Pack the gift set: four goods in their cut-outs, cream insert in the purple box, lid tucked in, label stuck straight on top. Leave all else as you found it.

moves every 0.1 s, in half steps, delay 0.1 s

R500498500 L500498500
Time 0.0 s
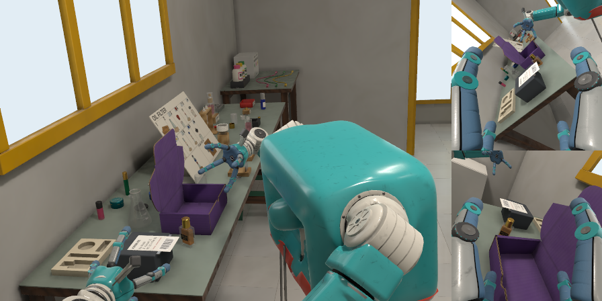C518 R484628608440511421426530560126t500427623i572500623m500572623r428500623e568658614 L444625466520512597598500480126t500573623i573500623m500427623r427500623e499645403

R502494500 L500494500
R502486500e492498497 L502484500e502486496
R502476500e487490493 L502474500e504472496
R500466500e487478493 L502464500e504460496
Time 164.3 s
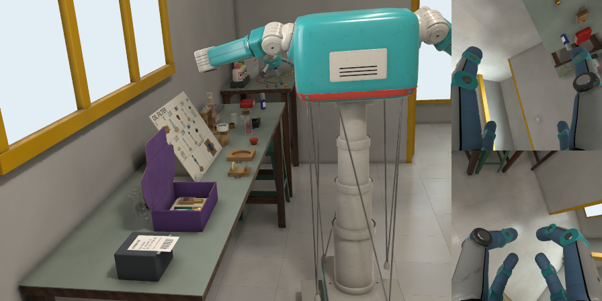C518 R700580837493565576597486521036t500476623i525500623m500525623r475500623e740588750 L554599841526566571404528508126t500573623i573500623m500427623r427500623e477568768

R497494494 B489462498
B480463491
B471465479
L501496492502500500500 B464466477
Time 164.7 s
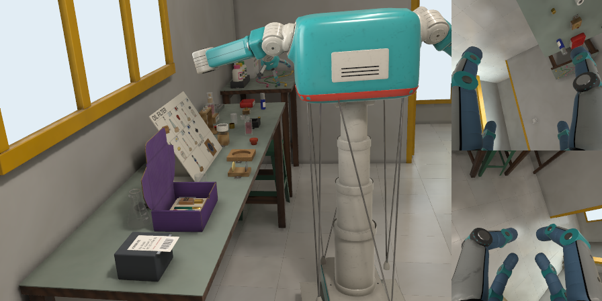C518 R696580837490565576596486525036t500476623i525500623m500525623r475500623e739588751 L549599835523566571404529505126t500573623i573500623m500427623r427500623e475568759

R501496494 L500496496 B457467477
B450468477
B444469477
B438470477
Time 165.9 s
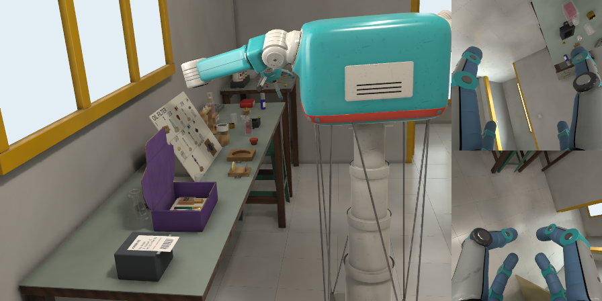C518 R691580763490564576596486525036t500476623i525500623m500525623r475500623e734588678 L544599761523566572404529505126t500573623i573500623m500427623r427500623e470568685

B434481477
B440482477
B445483477
B452483477
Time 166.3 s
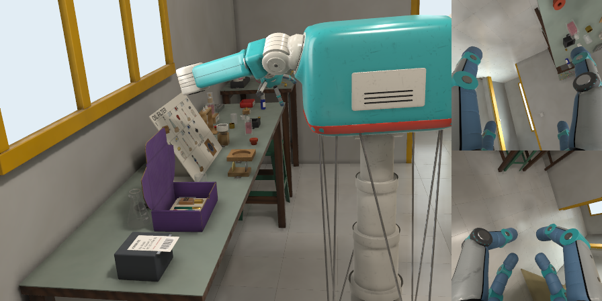C518 R689580738490564576596486525036t500476623i525500623m500525623r475500623e732588650 L543599736523566572404529505126t500573623i573500623m500427623r427500623e469568658

B458484477
B466484477
B475485477
R498500504 B484485477
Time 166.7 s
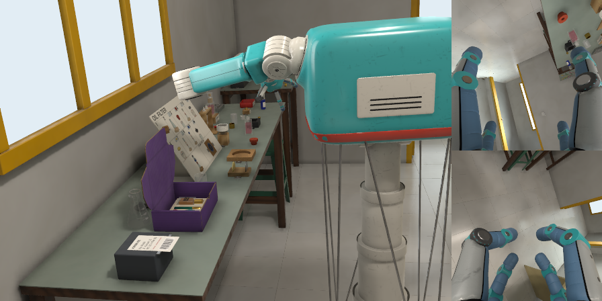C518 R688579718490564576596486525036t500476623i525500623m500525623r475500623e731588633 L541599716523565572404529505126t500573623i573500623m500427623r427500623e467568640

hold
B497485485
R500498502 L498498500 B498484502
R496496498 B498484515
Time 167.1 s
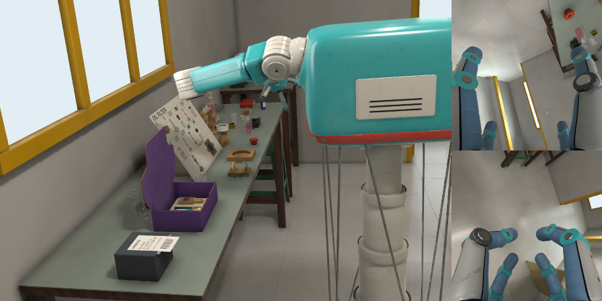C518 R691580712492565576597486522036t500476623i525500623m500525623r475500623e732588625 L545599715526566571404529508126t500573623i573500623m500427623r427500623e469568641

B498484526
B498485535
R500498500 B499486541
B499487546
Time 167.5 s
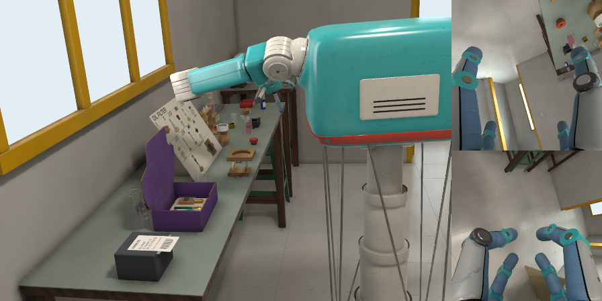C518 R684579716488564576595486527036t500476623i525500623m500525623r475500623e730588633 L538599710521566573404528502126t500573623i573500623m500427623r427500623e466568632

L498500500 B498488555
B498490558
R500496498 B498492558
R498498502 L500498502 B499494565
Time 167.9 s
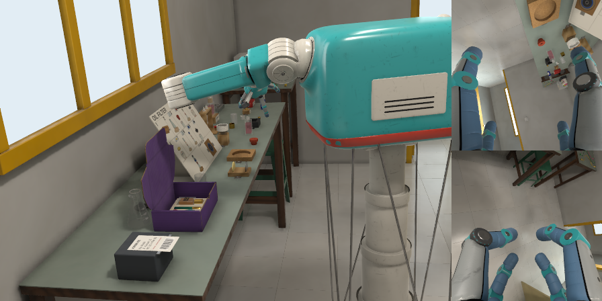C518 R665580727476564573590486541036t500476623i525500623m500525623r475500623e723588651 L521599698510566575405528488126t500573623i573500623m500427623r427500623e462568610

B499495571
B499496576
B499499577
B500501579
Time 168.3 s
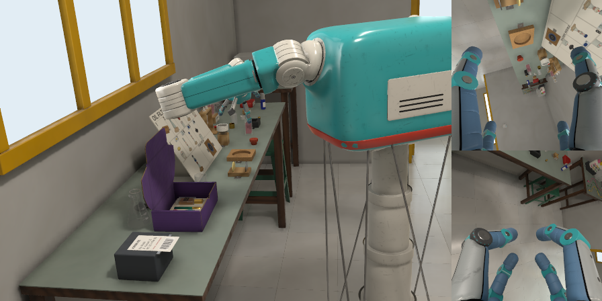C518 R637580736462565566580486559036t500476623i525500623m500525623r475500623e710588674 L503599679495566575409529469126t500573623i573500623m500427623r427500623e463568581

L498498500500498500500 B501503582
R498498500 B501505585
B501508585
B501510585
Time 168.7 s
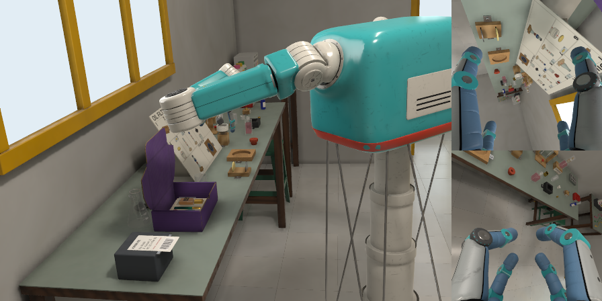C518 R603580740448565556563486576036t500476623i525500623m500525623r475500623e688588696 L486599652476566572420529448126t500573623i573500623m500427623r427500623e471568548

B501513584
B501515580
L500498500 B501517576
B501520572
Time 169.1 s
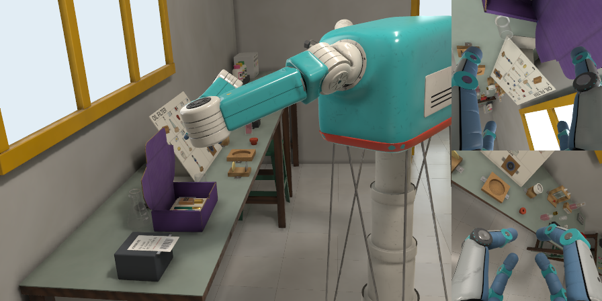C518 R566579735435565540542486590036t500476623i525500623m500525623r475500623e659588715 L475599621459566563436529429126t500573623i573500623m500427623r427500623e487568516

B500522566
B499524562
B498526561
B498528560
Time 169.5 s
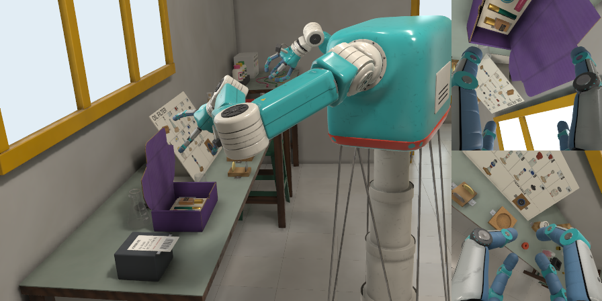C518 R536580725428565525522486597036t500476623i525500623m500525623r475500623e631588725 L471599593446566553453529417126t500573623i573500623m500427623r427500623e506568493

B498530557
B498532550
B498534539
L500498502 B497535532
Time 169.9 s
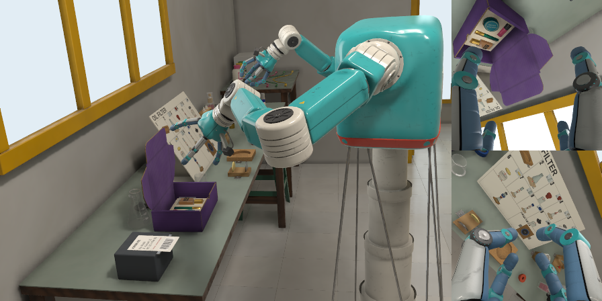C518 R512579711425565512504486599036t500476623i525500623m500525623r475500623e606588729 L473599570437566542469529409126t500573623i573500623m500427623r427500623e525568478

R502498500 B497537525
L500498500500502500500 B496538523
B496539516
B496540512
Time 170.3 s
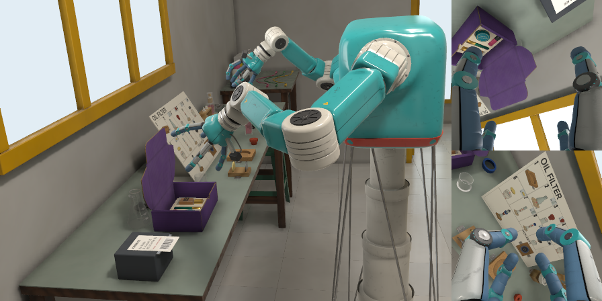C518 R502580704424565505495486599036t500476623i525500623m500525623r475500623e594588730 L475599560434566537476529407126t500573623i573500623m500427623r427500623e535568473

L502496502 B496540510
R504496500
hold
hold
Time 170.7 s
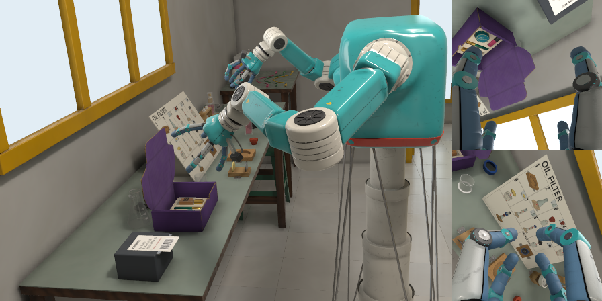C518 R501580703424565504494486599036t500476623i525500623m500525623r475500623e593588730 L476599559434566536477529407126t500573623i573500623m500427623r427500623e537568472

hold
hold
hold
R502498500
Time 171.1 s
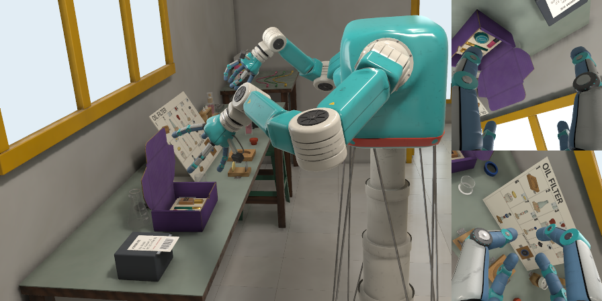C518 R500580702424565504493486599036t500476623i525500623m500525623r475500623e592588730 L476599558434566536478529407126t500573623i573500623m500427623r427500623e538568471

hold
hold
B501500500
B508500501
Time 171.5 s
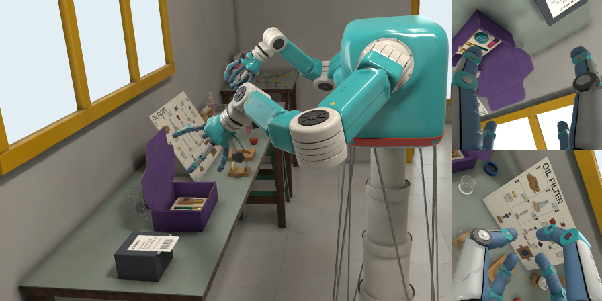C518 R500580702424565504493486599036t500476623i525500623m500525623r475500623e592588730 L476599557434566536478529407126t500573623i573500623m500427623r427500623e538568471

B520500506
B534500508
B546498496
B553498501
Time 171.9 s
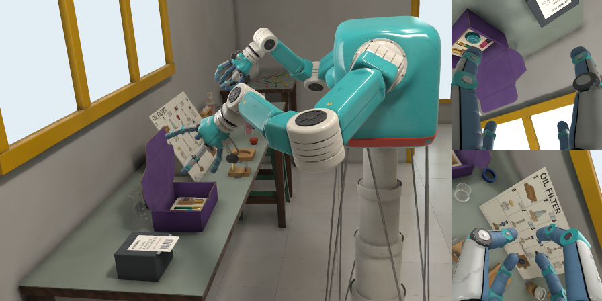C518 R489579699423564501490486598036t500476623i525500623m500525623r475500623e579588731 L469599555432565534481529406126t500573623i573500623m500427623r427500623e533568471

B556498506
B554499510
B547499511
B537499508
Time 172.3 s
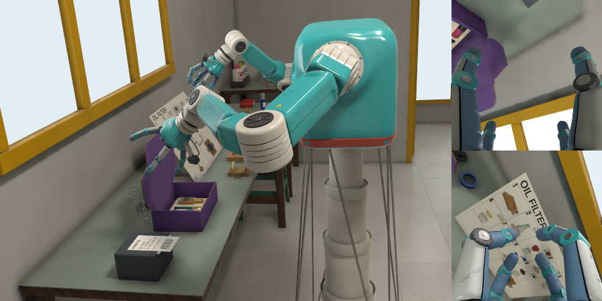C518 R464580704424565500488486598036t500476623i525500623m500525623r475500623e554588736 L446599559432566533482529406126t500573623i573500623m500427623r427500623e513568475

B523500504
hold
hold
hold
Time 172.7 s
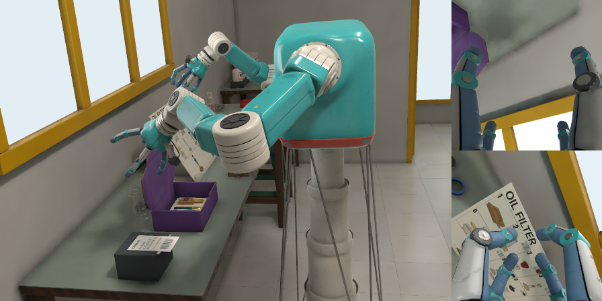C518 R452580705424565499487486598036t500476623i525500623m500525623r475500623e542588738 L436599559432566532484529406126t500573623i573500623m500427623r427500623e504568477

hold
hold
hold
hold
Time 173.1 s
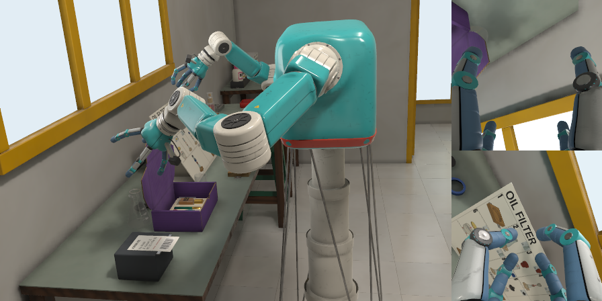C518 R452580705424565499487486598036t500476623i525500623m500525623r475500623e542588738 L437599559432566532484529406126t500573623i573500623m500427623r427500623e504568477

R504498496506496499500 L502496502498502500500 B500500500
R501500492512488497500t500503500i497500500m500497500r503500500 L498496504496504498500t500496500i495500500m500505500r504500500
R501502484520478494500t500503499i495500499m500495499r505500499 L497496508493506495500t500488500i487500500m500512500r512500500
R504504478530470493500t500502500i498500500m500498500r502500500 L499496512489508493500i488500500m500512500r512500500
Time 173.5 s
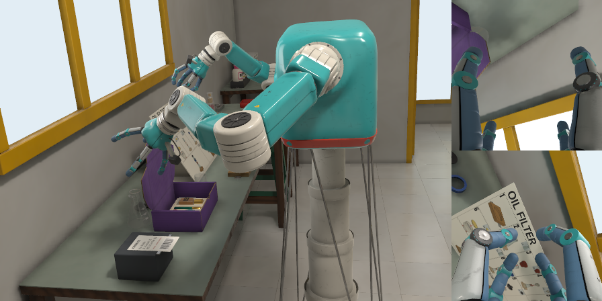C518 R453580704424565499483482597035t500476623i524500623m500524623r475500623e542587738 L437599559432566532482527405126t500572624i572500623m500429623r428500623e503567477

R505504471537460493500t500504499i495500498m500494498r506500498 L499494516485510493500t500491500i489500500m500511500r511500500
R505508465543452492500t500510496i487500494m500487494r513500494 L498496518485512491500t500494500i489500500m500511500r511500500
R503510464546448494500t500501499i498500499m500497499r503500499 L498498518485514489500t500494500i488500500m500511500r511500500
R503510462544448496500t500496502i504500503m500505503r496500503 L499498516485514489500t500494500i489500500m500511500r511500500
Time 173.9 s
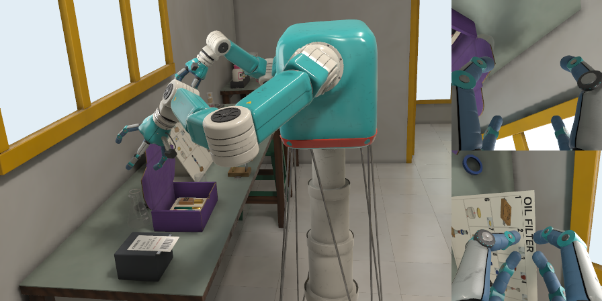C518 R453582698429570497456459580022t500482621i517500620m500517621r483500621e539582740 L436599563439573530477519405102t500559624i557500623m500444623r443500624e498565481

R503508462542446496500m500508504 L499498514485514491500t500494500i489500500m500511500r511500500
R503510464542446498500r495500502 L499500516485514491500t500493500i488500500m500512500r511500500
R499512466542446498500 L499502516485514489500t500492500i488500500m500512500r511500500
R499512464540444498500i501500500 L499502516487516489500t500491500i488500500m500512500r512500500
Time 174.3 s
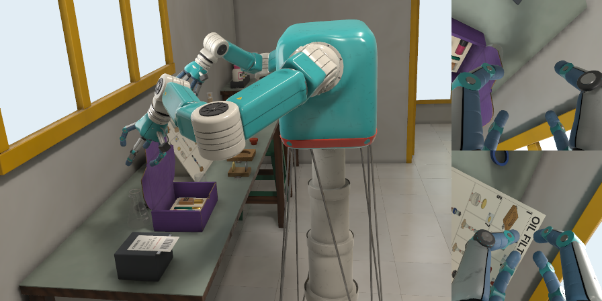C518 R454585689433574493430440540029t500479623i521500623m500521623r479500623e535576741 L436599566447581527467511406081t500551624i543500623m500457623r456500624e492563485

R497512464540444498500 L497500516487516491500t500491500i488500500m500512500r513500500
R497512466540444498500 L499500514487516491500t500489500i487500500m500513500r513500500
R497514466538442499500 L499500516487516489500t500488500i489500500m500511500r512500500
R497516466538442499500 L497502516489516489500t500487499i494500499m500506499r507500499
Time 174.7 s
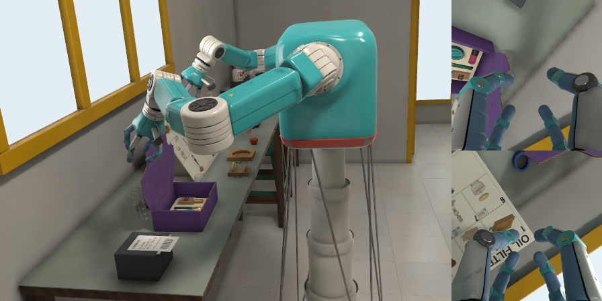C518 R453588683437577491423436496030t500478623i521500623m500522623r478500623e530571739 L436600569456586525458505409059t500541624i531500624m500469624r469500624e487562490

R495518466538442501500 L497502516489516489500t500486499i496500499m500504499r505500499
R495516466536442501500 L497502514489516489500t500496499i493500498m500507498r507500498
R497516468534442499500 L499502514489518489500t500497500i499500500m500501500r501500500
R495518470534440499500 L497502514489518489500t500498500i499500500m500501500r502500500
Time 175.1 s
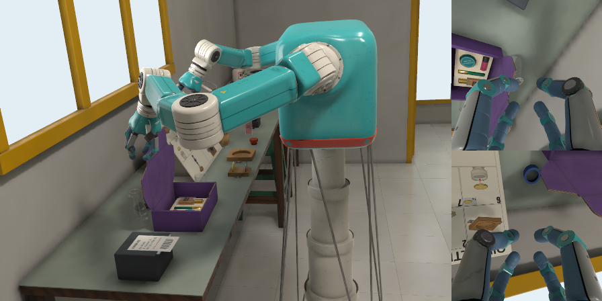C518 R451593674443581487438447441030t500478623i522500623m500522623r478500623e525568737 L435601573468592521446501416033t500525623i521500623m500479623r479500623e482561496

R495518468534440497500 L497502514491516489500t500494498i495500498m500505498r505500498
R495518468532440493500 L497502514491516489500t500499500i500500501m500501500r500500499
R495518470531440489500 L497504514491518489500t500499501i502500501m500498501r497500501
R493518472529438487500 L495506514493518489500t500500501
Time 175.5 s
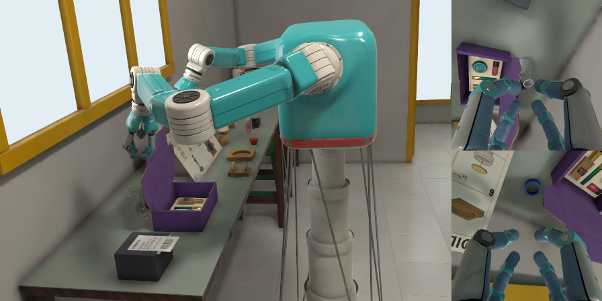C518 R450597668452586485471468410030t500478623i522500623m500522623r478500623e519564733 L434603576479596518436500423026t500522622i518500622m500482622r482500622e478560502

R493518472527438484500 L495506512493518489500
R493518472524440480500 L497506512493518489500
R493518472522438478500 L497506512493518489500i501500500
R494518476518440476500 L497506510493518489500
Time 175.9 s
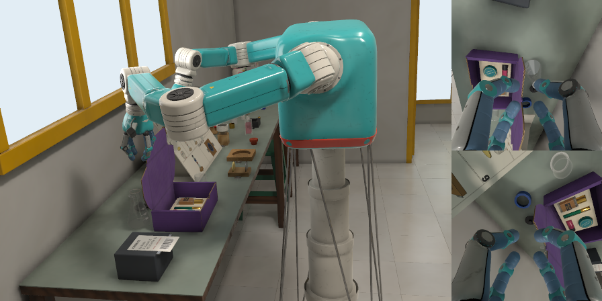C518 R449602662471594486512489401030t500478623i522500623m500522623r478500623e510560725 L434605579490598515426503433030t500522623i521500623m500479623r478500623e475560509

R494514478512446477500 L499506510495516490500
R494512482508456481500 L499504508497512492500
R497508486507468485500 L501502506497508494500
R499504492505480491500 L500502504498506496500
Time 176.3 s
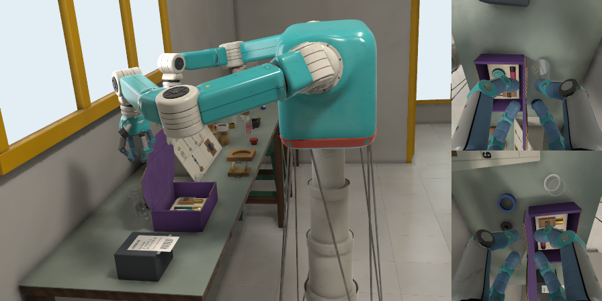C518 R447606657492599488548493413030t500478623i522500623m500522623r478500623e503559714 L433607581499599512419506442030t500522623i522500623m500479623r478500623e472560514

R502500496502490496500
hold
L502496500500500500500
hold
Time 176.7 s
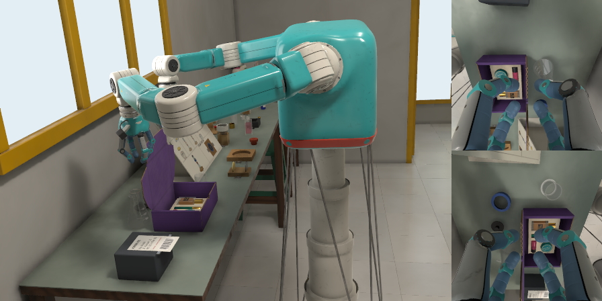C518 R447607656498599490556493418030t500478623i522500623m500522623r478500623e501558711 L433607582502599511417507444030t500522623i522500623m500479623r478500623e472560516

L502498500
R500504500 L502504500
R496514498 L504514498
R494526497 L504528498
R491536495 L504538500
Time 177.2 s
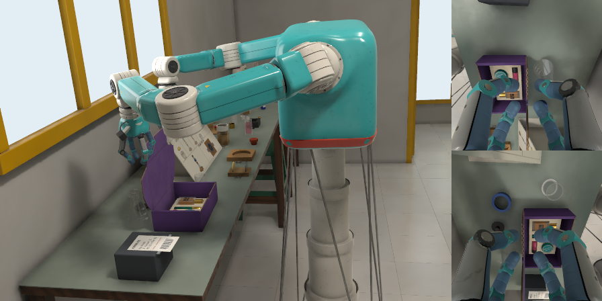C518 R446609656498599490556493418030t500478623i522500623m500522623r478500623e501559710 L433609582502599511417507444030t500522623i522500623m500479623r478500623e472561516

R491544493 L504544502
R493546495 L504546502
R497542494 L502544504
R500536496 L502538504
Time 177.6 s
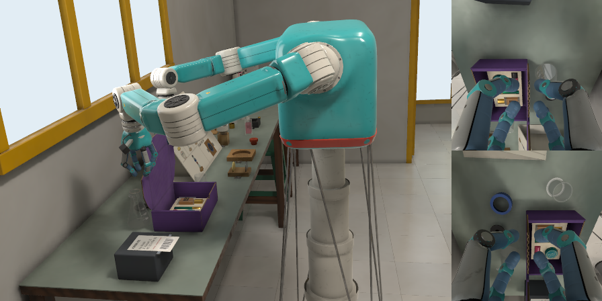C518 R444618655498599490556493418030t500478623i522500623m500522623r478500623e501564707 L433619582502599511417508444030t500522623i522500623m500479623r478500623e473565516

R502524496 L502526502
R504514498 L502514502
L502506502
R502500500
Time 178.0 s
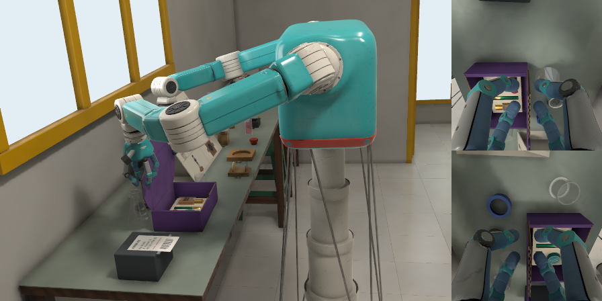C518 R444625654498599490556493418030t500478623i522500623m500522623r478500623e501567705 L433625582502599511417507444030t500522623i522500623m500479623r478500623e474569517

hold
Rt500505500i496500500m500496500r504500500 Lt500496500i496500500m500504500r505500500
Ri495500500m500495500r505500500 Lt500495500i495500500m500505500
Rt500506500i495500500m500495500 Lt500495500i495500500m500505500r506500500
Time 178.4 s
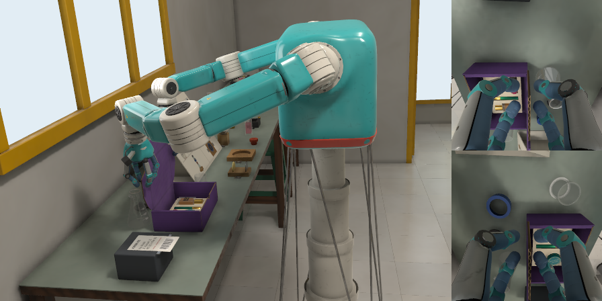C518 R444625654498599490556493418026t500481623i520500623m500520623r480500623e501567705 L433626583502599511417507444026t500520623i520500623m500480623r480500624e474569517

Rt500506500i495500500m500495500r505500500 Lt500495500i495500500m500505500r506500500
R502496500t500505500i495500500m500495500r505500500 Lt500495500i495500500m500505500r506500500
Rt500506500i495500500m500495500r505500500 Lt500495500i495500500m500505500r506500500
Rt500506500i494500500m500494500r505500500 Lt500495500i494500500m500506500r506500500
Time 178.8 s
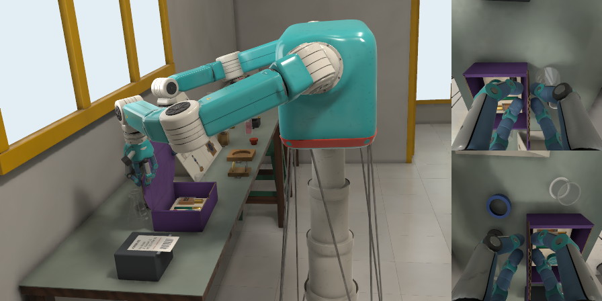C518 R444625654498599490556493418014t500487623i515500624m500515624r485500623e501567705 L433626583502599511417507444014t500514623i515500623m500486623r486500624e474569517

Rt500506500i494500500m500494500r505500500 Lt500495500i494500500m500506500r507500499
Rt500506500i494500500m500493500r505500500 Lt500495500i494500500m500506500r501500499
Rt500500499i499500499m500499499r506500500 Lt500499500i498500500m500506500
Rr506500500 Lt500496497i493500496m500507496r509500496
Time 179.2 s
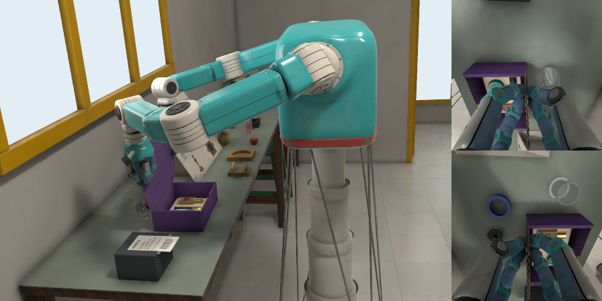C518 R444625654498599490556493418006t500492625i511500625m500511625r490500624e501567705 L433625582502599511417507444005t500509624i510500624m500491624r489500624e474569517

Rr507500499 Lt500491495i487500492m500512492r516500492
Rt500508497i490500496m500489496r506500496
Rt500512495i483500492m500483492r512500491
Rt500515493i479500489m500479489r517500488 Lr513500493
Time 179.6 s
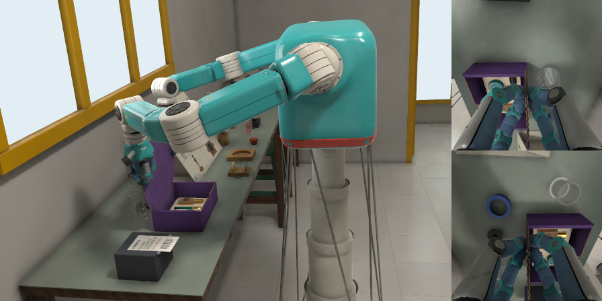C518 R444625654498599490556493418005t500492623i510500624m500511624r493500624e501567705 L433626583502599511417507444003t500508623i508500623m500492623r491500623e474569517

Ri481500489r517500488 Lt500493495
Ri482500489r517500489
Rr516500490
Rt500514492
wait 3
L502494502
Rm499481488r515500490
Rm499481488
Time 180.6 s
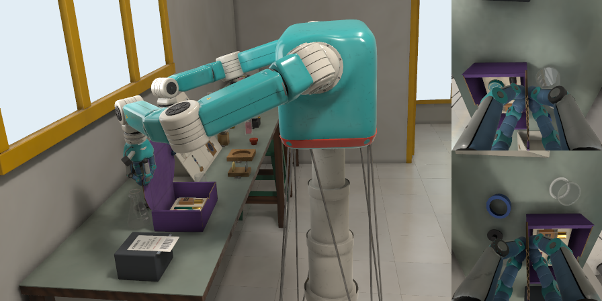C518 R444625654498599490556493418003t500493624i509500624m500509624r493500623e501567705 L433626583502599511417507444003t500509622i508500623m500492623r491500623e474569517

Rm499481488
Rt499514491m498481488
R504496500500504500500t499514491m498481489r515500491 L504496500500496500500
R506496497500512500500t499514491m498481488 L508496499500490498500
R512496497498522498500t499514491m498481488 L512496499500480496500
R518498494498532498500m498481489e505500512 L518498498502468496500
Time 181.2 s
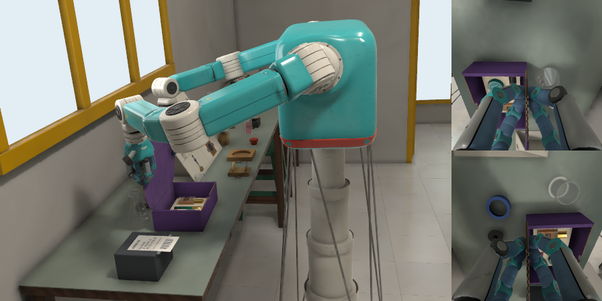C518 R444625654498599490553493415002t500493624i509500624m500509624r493500623e501567706 L434625583502599510419508441003t500509622i508500623m500492623r491500623e474569517

R519498492498542496500t499514491i482499489m498481488r515499491 L522498500504460496500t500491496i488501493m499513492r514501493
R521498490496546496500t499514491m498481488r515499491 L524498500503454494500t500492496i490501494m499512493r512501494
R523498488494548497500t499515491i483499489m497481488r514499491 L526498502505452493500t500491495i488501493m499513492r513501493
R525498488492548497500t499515491i483499489m497481488r514499491 L527498506508452495500t500490494i487501492m499515490r515501491
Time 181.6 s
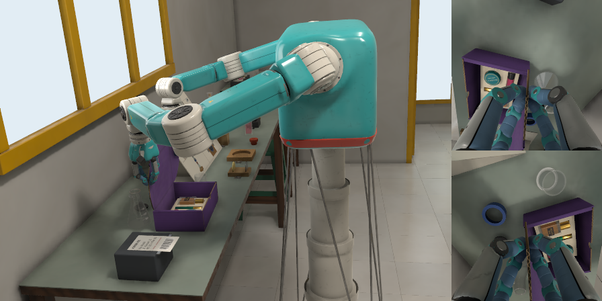C518 R448625653497599488527490404003t500493623i509500623m500509624r493500623e503568708 L438626582502599512439511421004t500509623i508500623m500492623r492500623e475571514

R523500486490548499500t499515492i483499490m497481489r514499492 L525498506508452495500t500489493i485501491m499516489r516501490
R522502482490548501500t499515491m497481488r513499492 L525500508510452495500t500489494i486501491m499516489r516501490
R522502482488548501500t499515491i483499489m497481488r513499492 L525500508512452497500i486501491m499516489r516501490
R522504480486548503500t499515491i483499489m497481488r513499492 L527502510514454497500i486501491m499516489r516501490
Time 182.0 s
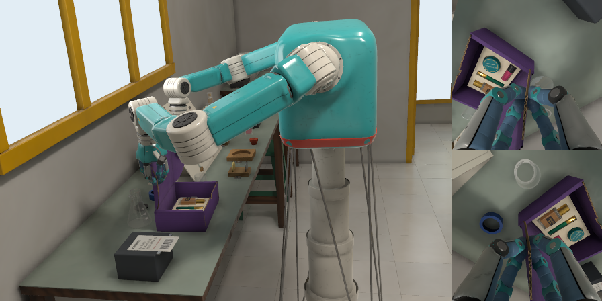C518 R452625650492598484491483402002t500493624i509500624m500509624r493500623e506572712 L443626583500598518471517406003t500508622i508500622m500492623r492500623e478574510

R520506480484546505500t499514491i482499489m497481488r513499492 L525504512516454499500i486501491m499517489r516501490
R522506478485544507500t499514491i482499489m497481488r513499492 L525504512518454500500i486501491m499517489r516501490e524522474
R520508476485544509500t499514491i482499489m497481488r513499492 L525506512520454502500i486501491m499517489r516501490e526524474
R520510476483544512500t499514491i482499489m496481488r513499492 L523508514522456504500i485501491m499517489r516501490
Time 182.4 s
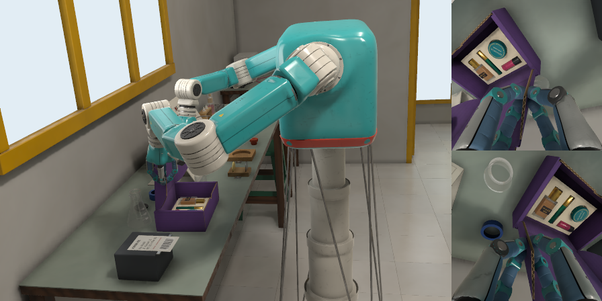C518 R456626647482596478459473413002t500494623i509500624m500509624r492500623e510577716 L448627585492596527505527404003t500508622i508500623m500492623r492500623e483579505

R520512476481542514500t499514492i482499489m496481488r513499493 L523510514522456504500i485501491m499517489r516501491
R520512474479540516500t499514492i482499489m496480488r513499493 L523510514525458506500i485501491m499518489r516501491
R520516474482536520500t499514492i482499489m496480488r513499493 L523514512525462512500i485501491m499518489r516501491
R522522476486530523500t499514492i482499489m496480488 L525518510524470518500i484501490m499518488r516501491
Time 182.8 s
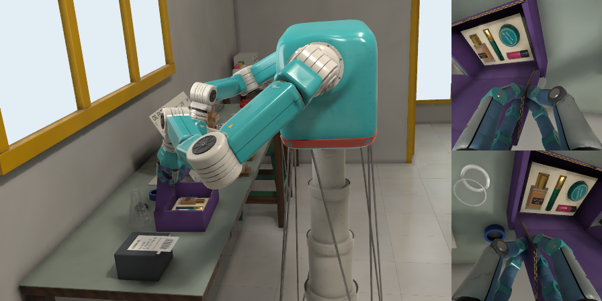C518 R459628643464590475437457435002t500494623i510500624m500510624r492500623e516585718 L452629587477590536534542416004t500508622i509500623m500491624r492500623e489586501

R526528480493520531500t499514492i481499489m496479487r513499494 L529524505520480526500i484501490m499519488r516501491
R531536483499510538500t499514492m496479487r513499494 L530532501515488535500i484501490m499519488r516501491
R533542487504502542500t499514492m496479487r513499494 L532538499514496541500i484501490m499519488r516501491
R533546489506498546500t499514491i481499488m496479487r513499493e562554496 L530540499512500545500i484501490m499519488r516501491
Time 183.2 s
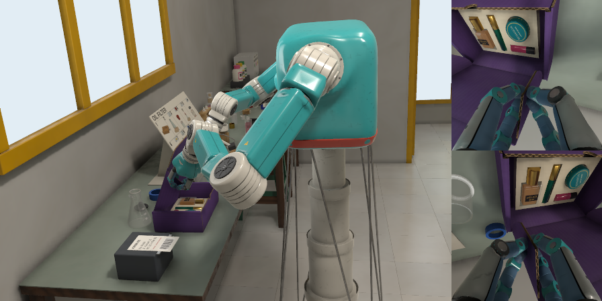C518 R464633640441578479439440449002t500494623i510500624m500510624r492500623e525597717 L457634588454578542538560429004t500508623i509500623m500491624r491500623e502597497

R529546489506498546500t499514491m496479487 L528540499510502545500i484501490m499519488r517501491
R527546491508496543500t498514491m496479487 L526538500510502543500i484501490m499519488r517501491
R523540492507496535500t498514491m496479487 L520532500507504537500i484501490m499519488r517501491
R517530492504496524500t498514491m496479487 L514522501506504526500i484501490m499519488r517501491
